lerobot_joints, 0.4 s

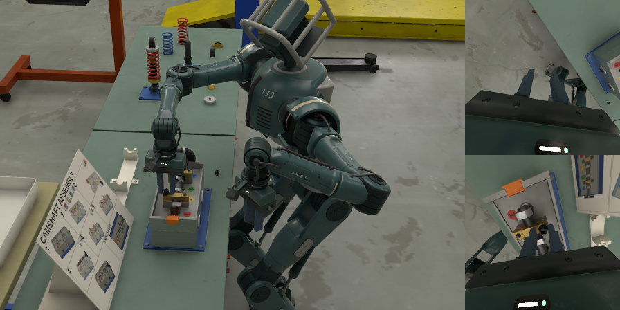R joints 94 -13 -91 60 -85 90 -172, 457 141 156, 1 0 -100, 90 -43 0, 23. L joints 103 97 -80 118 100 -111 40, 298 451 242, 0 0 -100, 30 -96 0, 33. Torso joints 325. Base. Camera 727 1570 1229, -26 -79 -55, -95 30 2
{"right_j1.pos": 94.4, "right_j2.pos": -12.9, "right_j3.pos": -91.4, "right_j4.pos": 59.6, "right_j5.pos": -85.4, "right_j6.pos": 89.8, "right_j7.pos": -172.0, "right_grip.pos": 21, "left_j1.pos": 102.9, "left_j2.pos": 96.9, "left_j3.pos": -79.8, "left_j4.pos": 117.5, "left_j5.pos": 99.8, "left_j6.pos": -110.9, "left_j7.pos": 39.5, "left_grip.pos": 30, "t1.pos": 324.8, "forward.pos": 0.0, "left.pos": 0.0, "turn_left.pos": 0.0}

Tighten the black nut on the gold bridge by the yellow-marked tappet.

{"right_j1.pos": 94.5, "right_j2.pos": -13.1, "right_j3.pos": -91.7, "right_j4.pos": 59.7, "right_j5.pos": -85.6, "right_j6.pos": 90.0, "right_j7.pos": -172.3, "right_grip.pos": 0, "left_j1.pos": 102.9, "left_j2.pos": 96.9, "left_j3.pos": -79.8, "left_j4.pos": 117.5, "left_j5.pos": 99.8, "left_j6.pos": -110.9, "left_j7.pos": 39.5, "left_grip.pos": 30, "t1.pos": 324.8, "forward.pos": 0.0, "left.pos": 0.0, "turn_left.pos": 0.0}
